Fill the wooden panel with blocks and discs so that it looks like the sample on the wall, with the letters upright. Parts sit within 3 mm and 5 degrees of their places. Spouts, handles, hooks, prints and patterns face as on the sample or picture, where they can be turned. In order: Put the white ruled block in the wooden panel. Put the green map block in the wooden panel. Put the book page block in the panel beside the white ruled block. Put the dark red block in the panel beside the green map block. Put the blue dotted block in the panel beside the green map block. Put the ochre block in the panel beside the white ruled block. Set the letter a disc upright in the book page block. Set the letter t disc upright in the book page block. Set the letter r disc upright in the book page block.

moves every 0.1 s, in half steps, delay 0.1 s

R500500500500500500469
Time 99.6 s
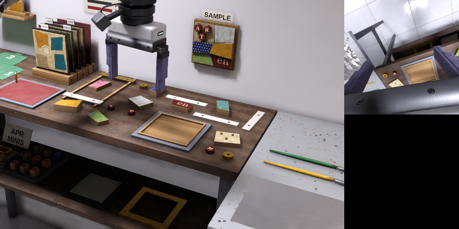C526 R487592468499600501416499555110e435544540

R499500506
R499500516500502500500
R501500547500506500500
R501500581500508500500
R501502612500510500500
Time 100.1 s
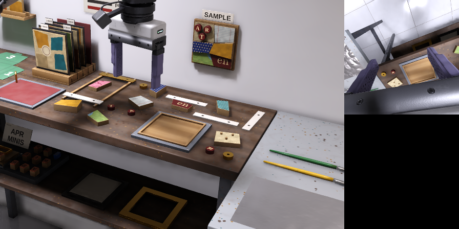C526 R487592474499600501418499557082e432545542

R498504629500514500500
R499518635500514500500
R500540636500514498500
R500570636502514500500
R500592638502514500500
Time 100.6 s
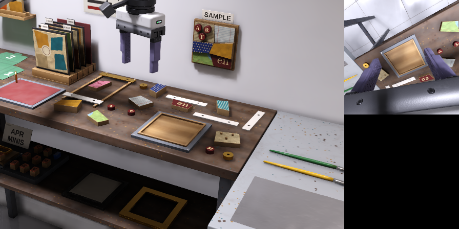C526 R487598506500600500425500566079e414553554

R502606636502514500500
R500614636500514498500
R500616636500514498500
R502616636502514498500
R503604632502514500500
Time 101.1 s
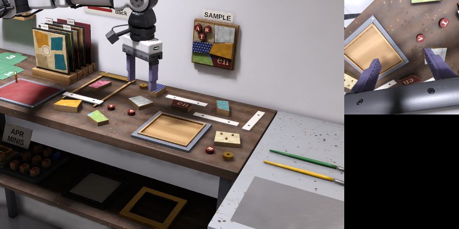C526 R486625540500600499434501575079e399570560

R501590624502512500500
R500564596502510500500
R502538561
R503514526
R502504510
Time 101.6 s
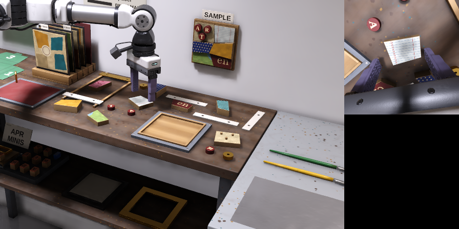C526 R485642564499600500440500580079e395579561

hold
hold
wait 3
R496500499
R491500498
R491506498500502500500
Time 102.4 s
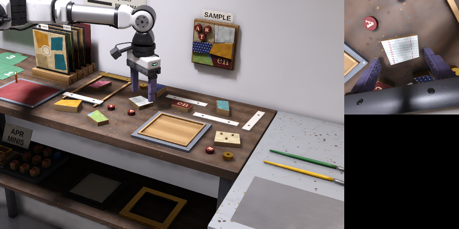C526 R485643564500600500440500580079e395579561

R496514499
R498522498
R498524500500500500460
R500518500500500500460
R500510500500500500460
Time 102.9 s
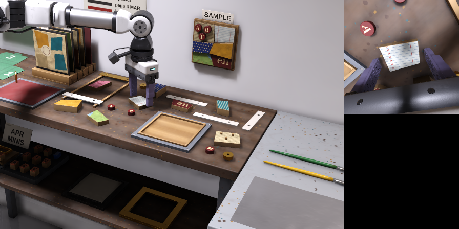C526 R484647564500600500441500581079e394581561

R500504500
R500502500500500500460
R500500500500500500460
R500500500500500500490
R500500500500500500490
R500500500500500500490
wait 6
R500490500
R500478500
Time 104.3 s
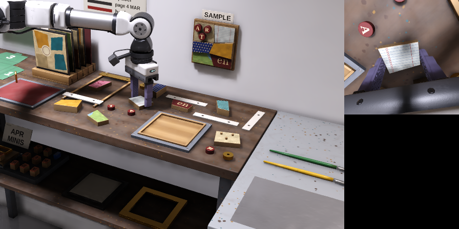C526 R484647564500600500441500581061e394581561

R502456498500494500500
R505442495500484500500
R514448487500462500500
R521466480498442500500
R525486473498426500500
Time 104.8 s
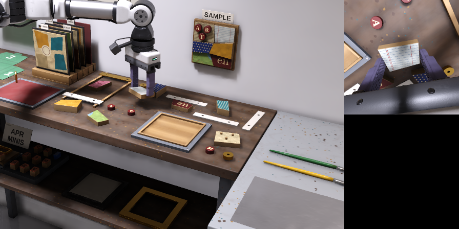C526 R485637563500600501432499573063e395576561

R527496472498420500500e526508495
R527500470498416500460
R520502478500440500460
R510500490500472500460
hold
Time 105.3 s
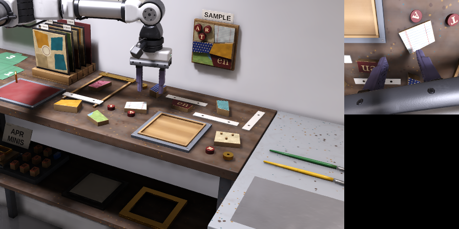C526 R491636556500600500402500518051e401577560

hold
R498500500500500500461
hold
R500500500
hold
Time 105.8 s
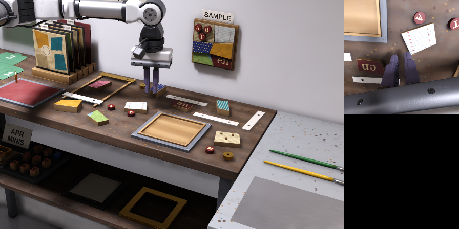C526 R492636556500600500401500515011e401577560

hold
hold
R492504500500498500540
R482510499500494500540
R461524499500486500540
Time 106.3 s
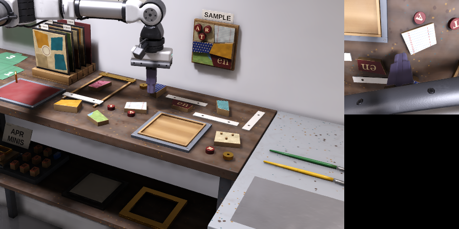C526 R491636556500600500401500515000e401577560

R447534498500482500540
R451532497500484500540
R469522498500488500540
R487510498500494500540
R496502501498498500537
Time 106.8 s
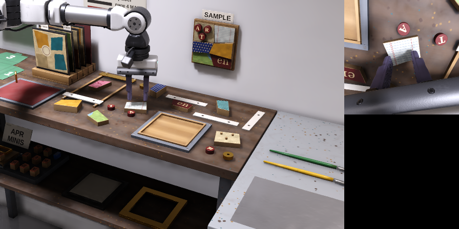C526 R481642555500600500400500503042e391580561

hold
R500500500500500500500
hold
R500500500
R500502502
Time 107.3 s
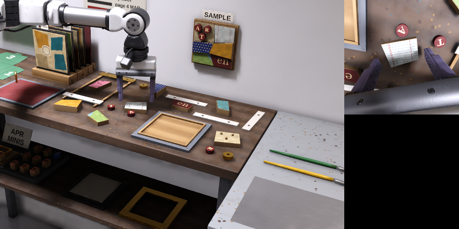C526 R481643555500600500400500502079e391580561

R500510500
R500520498
R500524498
R498522500500500500460
R500514500500500500460
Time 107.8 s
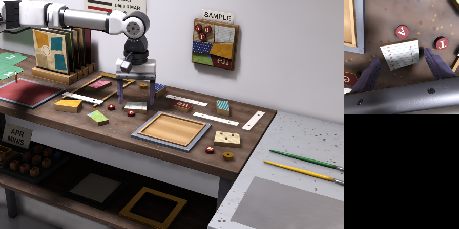C526 R481646555500600500400500503079e391582561

R500508500500500500460
R500502500500500500460
R500500500500500500460
R500500500500500500490
R500500500500500500490
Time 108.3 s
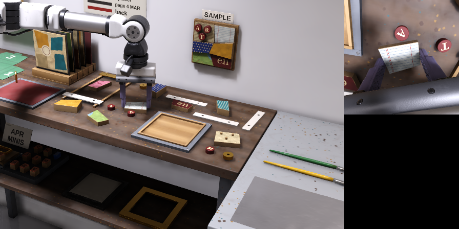C526 R481647555500600500400500503061e391583561

R500500500500500500490
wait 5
R500492500
R500478500500498500500
R504456497500494500500
R507442495500484500500
R518448486500464500500
R529466480498444500500
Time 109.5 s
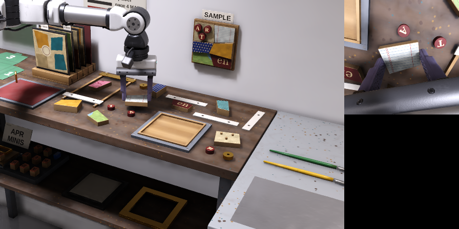C526 R481640555500600500400500498061e391579561

R536486473498428500500e540504494
R539494472498420500500
R541500470500418500500
R541500472500418500500
R541502470498418500500
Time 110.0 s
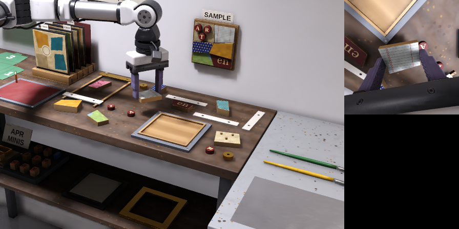C526 R490635549500600500419500442061e400578560

R541500472498416498500
R539500470498416500500
R539500470500418500500e544510485
R541500470500418500500
R541500472500416500500
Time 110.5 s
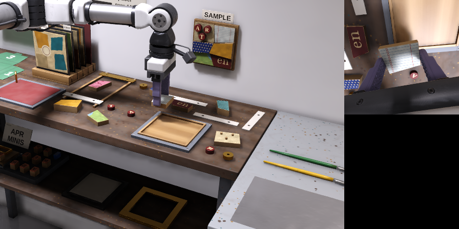C526 R500636541500600500477500403061e411579557

R541500472498416500500
R539500472498416500500
R539500470498418500500
R541498470500418500500
R541500470500418500500
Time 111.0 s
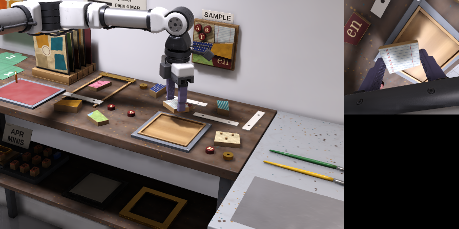C526 R510636534500600500547500412061e422580553

R539500472500420500500
R532504477498430500500
R527508483500446498500
R516514489500468498500
R507518495500486500500e505514495
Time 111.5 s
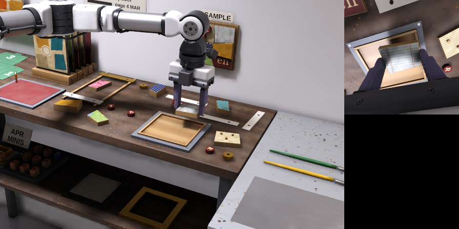C526 R519636528500600500590500456061e431580548

Re502512498
hold
R500498500500500500500
hold
hold
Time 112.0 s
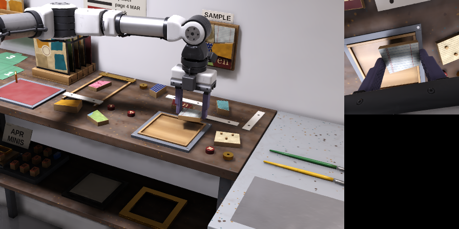C526 R520639527500600500592500461061e432582547

R502500500
R504500499
R506500497
R504502497
R502504500
hold
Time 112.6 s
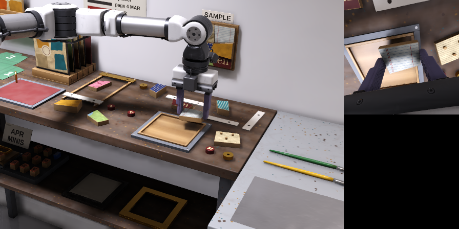C526 R521639527500600500592500461061e433582546

R500508500
R500514500
R500520500
R500520502
R500518500
